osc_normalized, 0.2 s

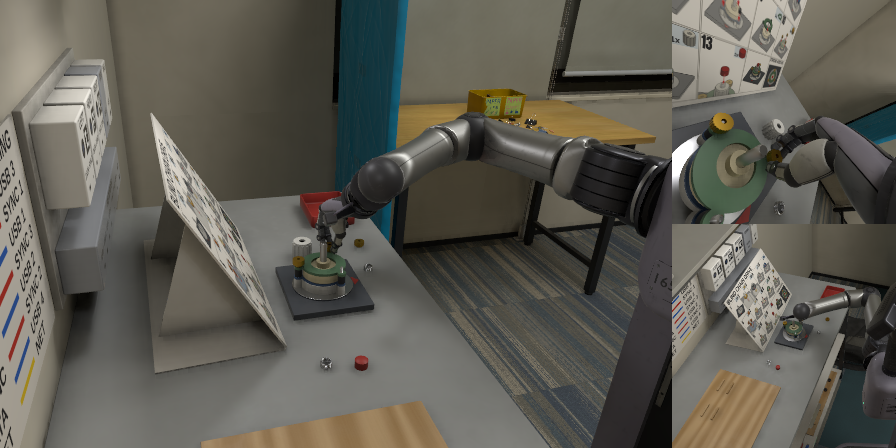R 368 -479 73, 0 -13 -99, -4 -99 13, 11, tips 12 26 104, 21 50 105, 6 49 106, -9 36 47. Base. Camera 872 263 546, -51 -74 -43, -83 56 4

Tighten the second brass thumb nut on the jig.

[0.000, 0.000, 0.000, 0.000, 0.000, 0.000, 1.00, 0.001, -0.031, 0.015, 0.003, 0.014, 0.007, -0.001, 0.022, 0.008, 0.000, 0.000, 0.000, 0.000, 0.000, 0.000]
